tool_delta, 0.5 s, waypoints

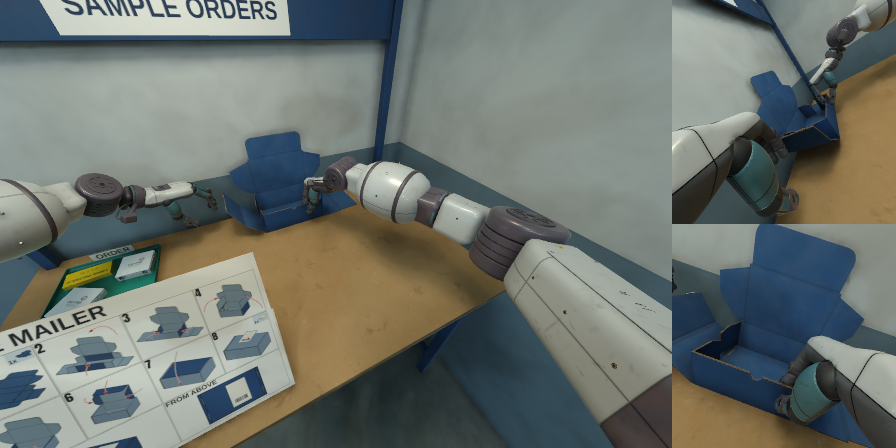R -107 509 706, -29 96 -1, -41 -11 91, 0, tips 21 47 153, 29 63 154, 7 64 154. L -449 459 603, 23 93 30, -56 38 -74, 54, tips 21 -21 153, 30 -96 155, 6 -95 155. Base. Head 3 40. Camera 568, 0 64 77, 100 0 0

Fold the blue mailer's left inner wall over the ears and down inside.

R499507501488499502500t503531487i499480490m500490495 L499500501500500500501t500500500i500499500m500499500 B500500500
